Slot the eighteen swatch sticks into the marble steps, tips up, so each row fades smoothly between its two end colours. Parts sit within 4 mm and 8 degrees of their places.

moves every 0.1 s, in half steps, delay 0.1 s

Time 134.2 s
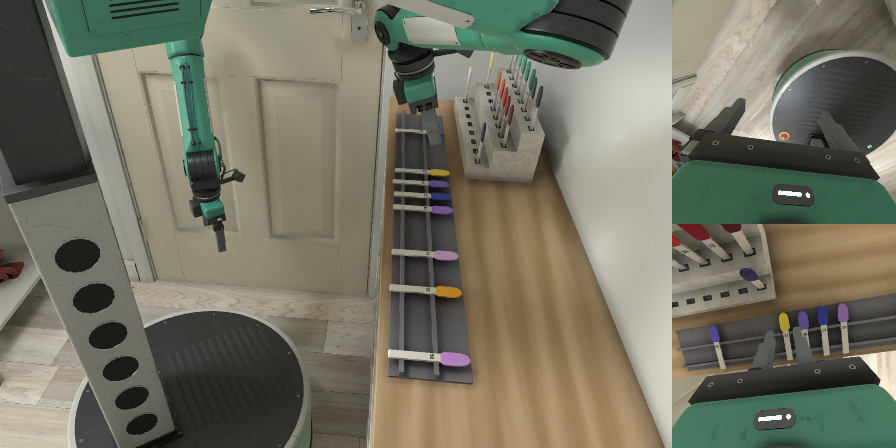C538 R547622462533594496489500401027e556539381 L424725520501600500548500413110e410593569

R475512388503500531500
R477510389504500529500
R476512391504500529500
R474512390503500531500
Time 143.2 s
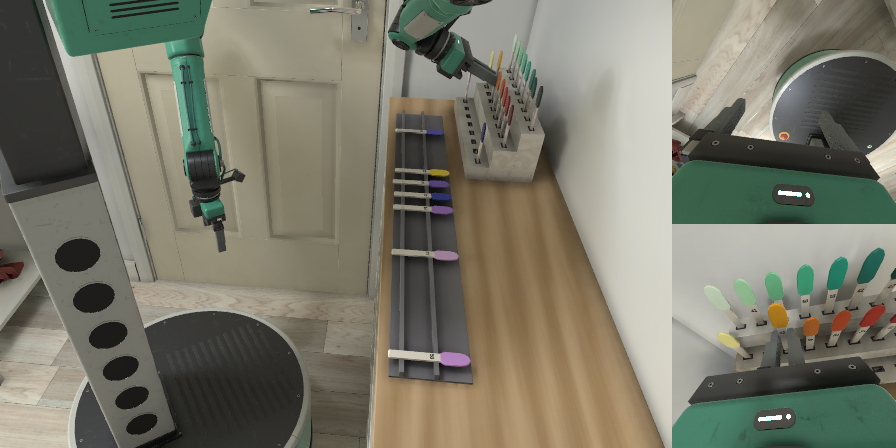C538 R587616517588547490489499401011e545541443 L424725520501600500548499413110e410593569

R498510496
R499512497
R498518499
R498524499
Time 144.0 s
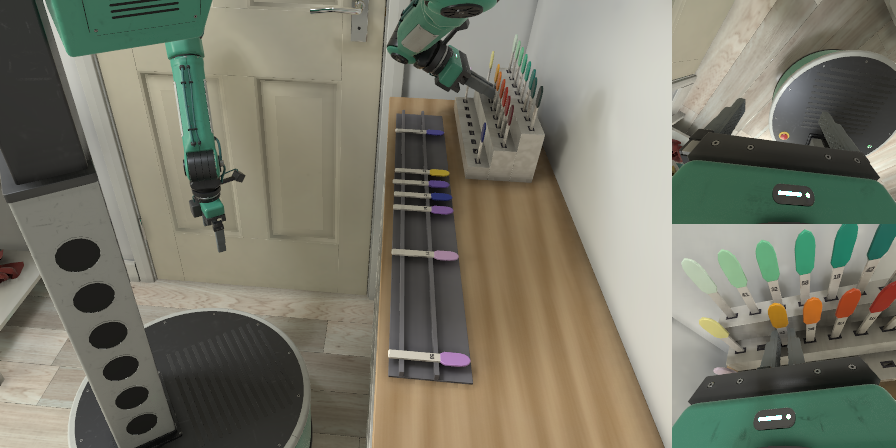C538 R587623517588547490489499401011e543546445 L424725520501600500548499413110e410593569

hold
hold
R499498497500500500516
hold
hold
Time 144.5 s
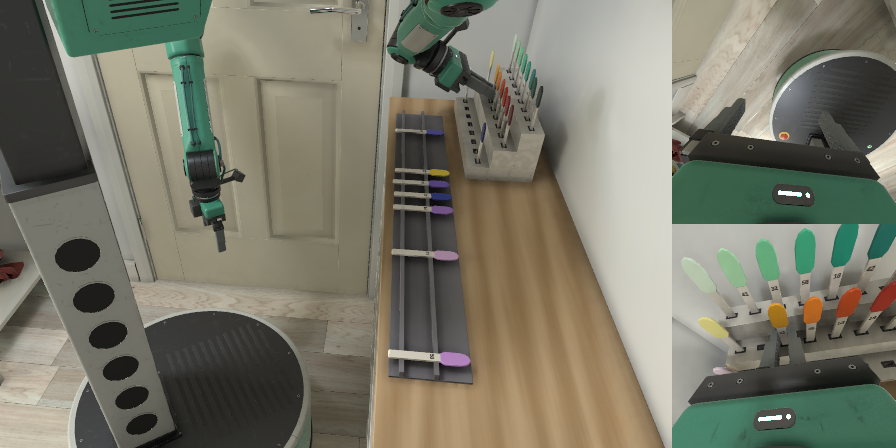C538 R587623517588547490489499401024e543546445 L424725520501600500548499413110e410593569

hold
R491496499500500507500
R478490500502500518500
R460480501504500529500
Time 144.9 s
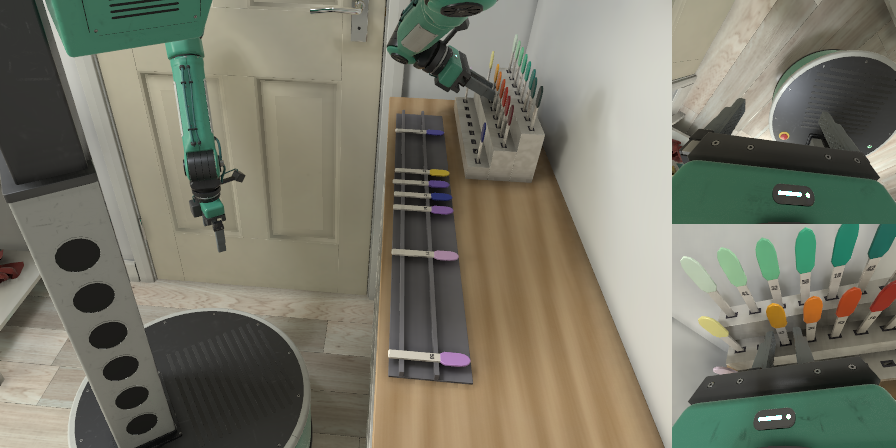C538 R587623517587548490489499401027e543545445 L424725520501600500548499413110e410593569

R442476503505500535500
R427478503504500539500
R419482505504500539500e513488482
R421488494504500539500e513492477
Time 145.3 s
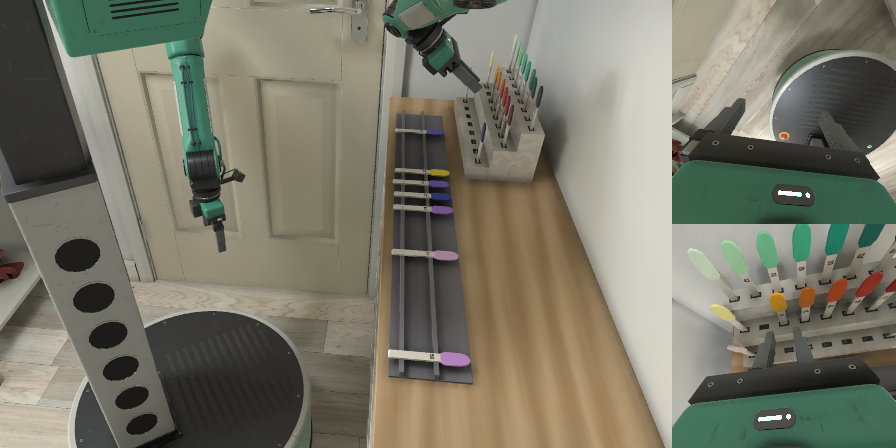C538 R576619518573568491489499401027e547541440 L424725520501600500548499413110e410593569

R424498476504500539500e517498461
R433506453506500541500e523506443
R444512437506502541500e524512427
R455514428504502539500e523514418
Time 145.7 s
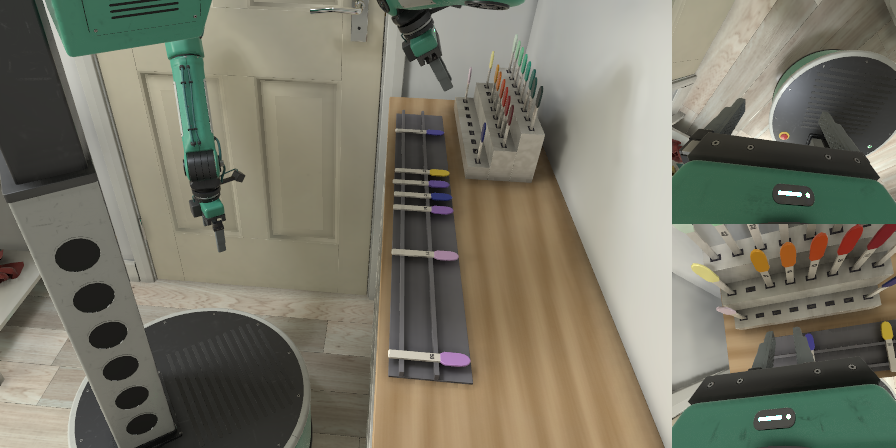C538 R560619514551586494489500401027e551540432 L424725520501600500548499413110e410593569

R462518422504500539500e519516413
R466518423504500539500e515516408
R470520421503500541500e509516409
R473520420503500541500
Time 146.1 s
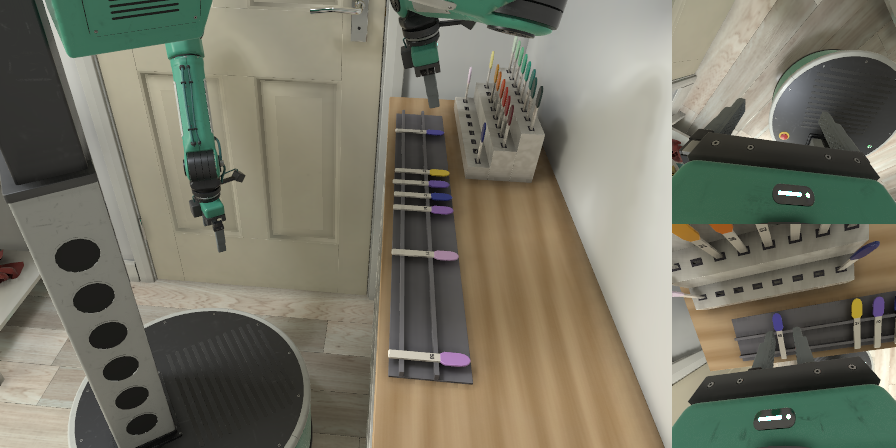C538 R551622499524597497489500401027e555543413 L424725520501600500548499413110e410593569

R474520419504500539500
R474520421504500539500
R473524423504500539500
R474526429504500539500
